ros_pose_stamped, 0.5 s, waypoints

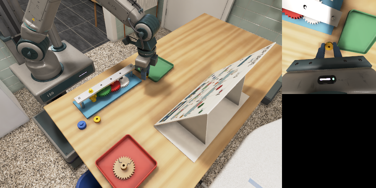R 534 246 69, 0 1 -100, -33 94 1, 25. Base. Camera 885 -177 617, -41 47 -78, 74 68 1
pose: {position: {x: 0.5343, y: 0.2456, z: 0.0691}, orientation: {x: 0.166, y: -0.986, z: -0.007, w: 0.000}}
gripper: {position: 0.0251}
base: {forward: 0.0000, left: 0.0000, turn_left: 0.000}

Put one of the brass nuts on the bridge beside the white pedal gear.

pose: {position: {x: 0.5076, y: 0.2419, z: 0.0935}, orientation: {x: 0.643, y: -0.766, z: -0.004, w: -0.004}}
gripper: {position: 0.0004}
base: {forward: -0.0001, left: 0.0001, turn_left: 0.000}
